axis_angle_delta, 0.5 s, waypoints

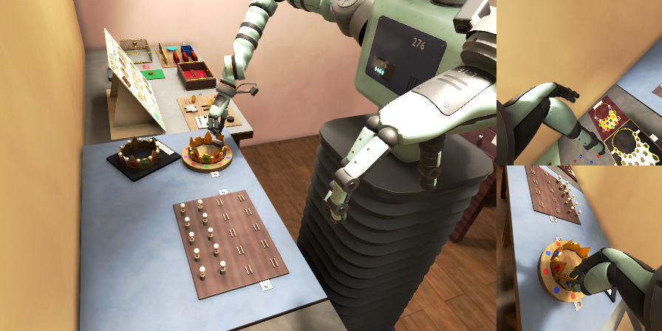R 352 -363 72, -2 -4 -100, 82 57 -4, 1, tips 12 33 105, 20 46 105, 5 46 105. L 420 372 462, 0 0 -100, -100 0 0, 81, tips 13 10 103, 18 -89 104, 3 -90 105. Base. Camera 615 533 651, -31 -73 -61, -94 34 6

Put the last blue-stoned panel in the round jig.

right position: 0.0 0.1 0.1; rotation: 0.40 -0.92 0.01 0.4; gripper: 0.0; thumb: 0.1 0.5 -0.2; index: -0.1 -0.4 -0.2; middle: 0.0 -0.2 -0.1
left position: 0.0 0.0 0.0; rotation: -0.68 0.73 -0.04 0.1
base: 0.0 0.0 0.0
